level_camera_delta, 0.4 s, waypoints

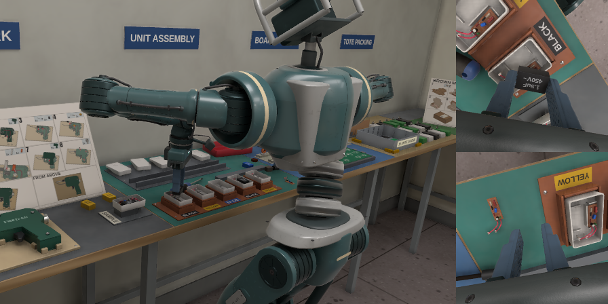R 238 539 1613, -12 99 -6, -72 -13 -68, 24. L -100 535 1311, 0 100 0, -16 0 -99, 37. Base. Camera 618, 3 30 95, 100 -9 0

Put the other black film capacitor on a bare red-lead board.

R539520520507501487500 L512502523500435499494 B500500500
